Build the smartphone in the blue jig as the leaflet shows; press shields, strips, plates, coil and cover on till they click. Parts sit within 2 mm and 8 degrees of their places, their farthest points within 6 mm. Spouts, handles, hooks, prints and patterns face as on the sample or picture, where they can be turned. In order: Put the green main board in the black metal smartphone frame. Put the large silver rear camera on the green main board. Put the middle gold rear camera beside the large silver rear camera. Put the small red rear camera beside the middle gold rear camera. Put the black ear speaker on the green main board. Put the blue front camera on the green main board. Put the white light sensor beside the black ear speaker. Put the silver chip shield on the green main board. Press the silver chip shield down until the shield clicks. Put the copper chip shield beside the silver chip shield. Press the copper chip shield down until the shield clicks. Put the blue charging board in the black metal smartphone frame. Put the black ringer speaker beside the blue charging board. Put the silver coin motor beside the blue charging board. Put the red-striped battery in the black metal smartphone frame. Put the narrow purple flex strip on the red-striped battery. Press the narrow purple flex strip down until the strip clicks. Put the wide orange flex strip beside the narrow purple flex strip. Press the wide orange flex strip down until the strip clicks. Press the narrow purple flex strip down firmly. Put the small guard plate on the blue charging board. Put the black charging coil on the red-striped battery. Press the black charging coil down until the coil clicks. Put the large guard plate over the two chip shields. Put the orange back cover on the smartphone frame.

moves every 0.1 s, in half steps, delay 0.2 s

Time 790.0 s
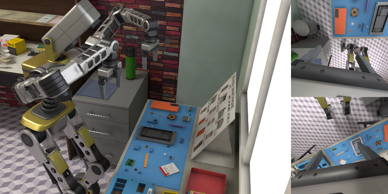C532 R466679549500600500547500588110e424636491 L509685632500600500453500412110e467637691

hold
B505500506
B516500521
B531501539
L503502502 B543502553
R504502500 B547503559
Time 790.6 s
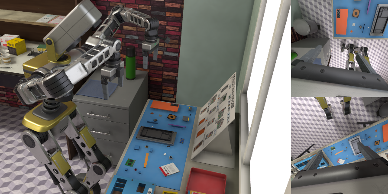C532 R474679550500600500542500591110e435636490 L512685636501600500458500409110e467637692

B544502555
B534501543
B520500525
L498498499
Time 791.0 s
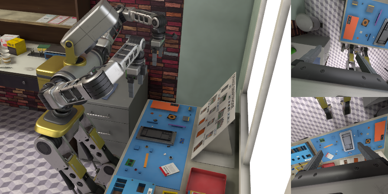C532 R497679556500600500527500596110e468636491 L521686647500600500473500404110e467637695

L497498498
hold
hold
hold
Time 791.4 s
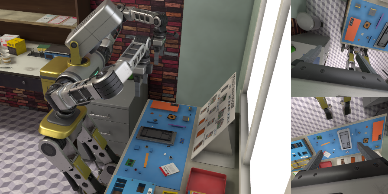C532 R498679557500600500526500597110e470636492 L521685648500600500474500403110e467637695

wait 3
L501504505498496499500
L502506513496494500500
L501510519495492501500e490516513
L502514524493488500500e487520515
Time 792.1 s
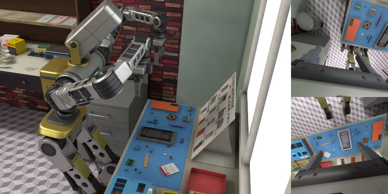C532 R499679557500600500526500597110e470636491 L521686649501600499476499403110e467639697

L503520527493486500500e485528519
L502526529490484501500e485540522
L501534526489484503500e485544522
L503540523487484502500e488550521
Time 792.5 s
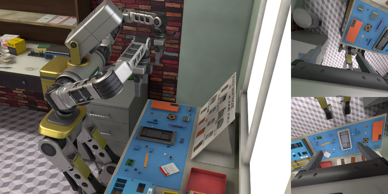C532 R498679557500600500526500597110e470636491 L522689654500600494485494401110e464645700

L504544516486484504500
L507550508485486505500e499562518
L507556500484488507500e506566513
L508560486484492507500e514570508
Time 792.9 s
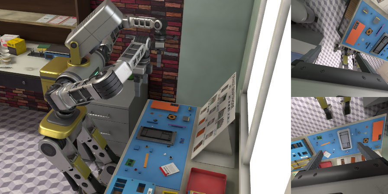C532 R498679557500600500526500597110e470636491 L523698658499599483497483401110e462657705

L511562472487496506500e526572503
L512560459489500507500e532570496
L514558448489504507500e542564487
L515552437492508507500e550552480
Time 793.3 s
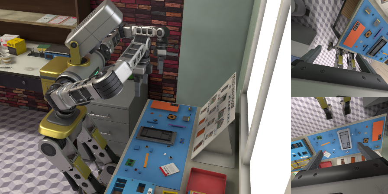C532 R498679557500600500526500597110e470636491 L525711654495596473503473404110e467672705

L517546429497512505500e557544473
L519540423501514503500e563534467
L518534425503516502500e563524462
L517524429505516499500e563514458
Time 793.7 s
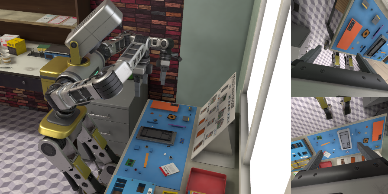C532 R499679557500600500526500597110e470636491 L528721640488594469498468405110e479681699

L519518435509518496500e558504459
L520512440511518493500e557492457
L523506448515516490500e551484460
L522500457516514488500e545478461
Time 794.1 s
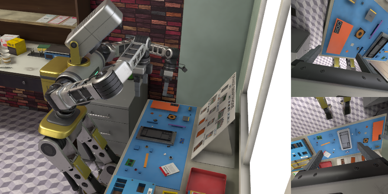C532 R499679557500600500526500597110e470636491 L532726626486596476485474405110e492683690

L523498465516514488500e540476463
L523496472515512490500e533476466
L521494480515510490500e531470467
L518492485513508489500e521472475
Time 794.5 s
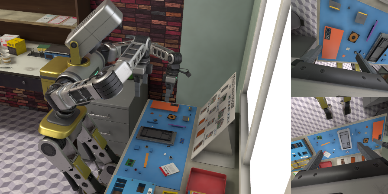C532 R499679557500600500526500597110e470636491 L537727617492599488473487405110e501678681

L516492488510506490500e516480479
L514494492508504493500e514482483
L509498496506504497500e510488487
L504496498504502498500
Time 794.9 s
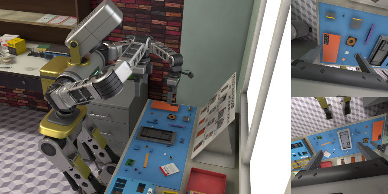C532 R499679557500600500526500597110e470636491 L540725614498600497468496405110e504674677

L501498498
hold
hold
hold
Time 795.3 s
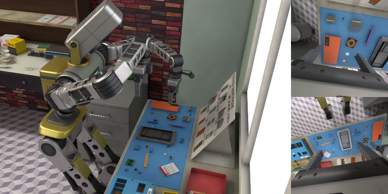C532 R498679557500600500526500597110e470636491 L541725613500600500466500406110e506672676

R495476481500520500460 L527490501500500500460
R489456455500540500460 L556482502500500500460
R481468425500550500460 L580492502500500500460
R476502405500550500476 L589512502500500500460
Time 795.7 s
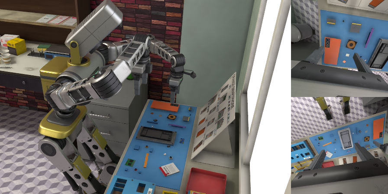C532 R498675554500600500535500594077e469635491 L545723613500600500467500406077e506672675

R475536403500550500500e437524420 L588538504500500500465
R475558410500550500500e439532429 L575556502
R479574424499548502500e448540438 L549562503
R482586435499548502500e456544447 L524554502
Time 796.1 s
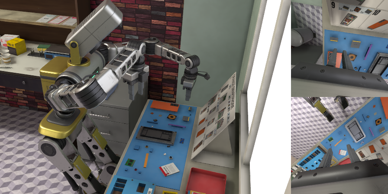C532 R493678535500600500566499575046e458636477 L563728614499600500467500406017e511673665

R487596446500548500500e463546456 L508534502499500497500
R489602455500550500500e468546463
R489606464500550500500e476546473
R492606470500548500500e484544479
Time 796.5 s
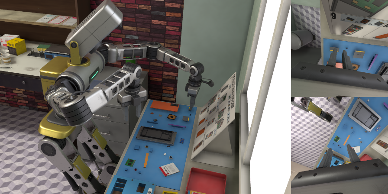C532 R489697522500600500589500546046e447646465 L568737614500600500467500406017e513677661

R494608478500548500500
R494610483500548500500
R496610486500550500500
R498606492500550500500
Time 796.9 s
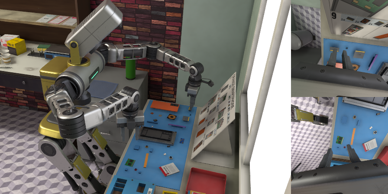C532 R487723516500600500600500507046e444658459 L568737614500600500467500406017e513677661

R499590495498550499500e513532501
R499568497498546499500e514520503
R500542500500528500500e510516503
R500524500500510500500
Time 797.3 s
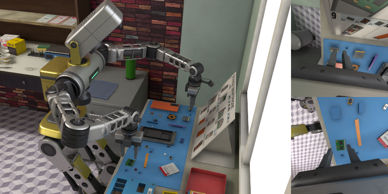C532 R487741514500600500597500475046e446664459 L568737614500600500467500406017e513678661

R500512500
R500506500
hold
hold
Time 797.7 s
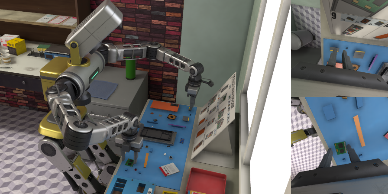C532 R487746514500600500595500467046e447667459 L568737614500600500467500406017e513678661

hold
R504504498
R506508494
R505510496
R503508499
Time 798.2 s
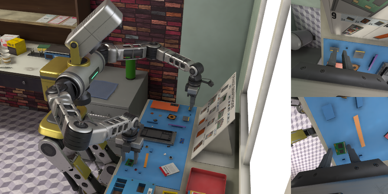C532 R488747514500600500595500468046e447668459 L568737614500600500467500406017e513678661

R500506500
hold
hold
R500506500500500500488
hold
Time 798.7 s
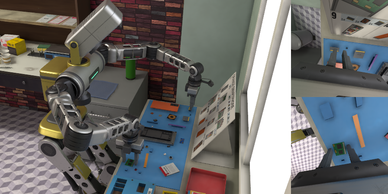C532 R488748514500600500595500467046e447668459 L568737614500600500467500406017e513678661

hold
hold
R501500498
R501490498
R508476509500498500500
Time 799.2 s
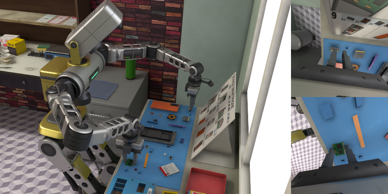C532 R488748514500600500595500468035e447668459 L568737614500600500467500406017e513678661

R525464528
R547464547500496500500
R563472564500496500500
R571480573500496500500e583486561
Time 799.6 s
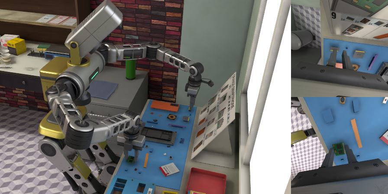C532 R490743516500600500595500468035e450666461 L568737614500600500467500406017e513678661

R574488577500496500500e580488569
R574492577
R574496577500496500500
R572500576
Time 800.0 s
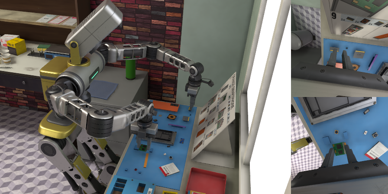C532 R507738533500600500596500472035e470663477 L568737614500600500467500406017e513678661

R574504577501496498500
R564508569501496498500
R551512552501496498500
R532514532
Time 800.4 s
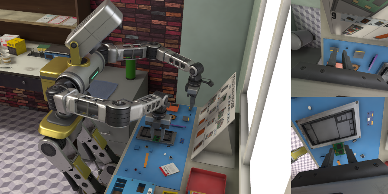C532 R522739549499600500597501474035e482666494 L568737614500600500467500406017e513678661

R515514513
R505510503
hold
hold
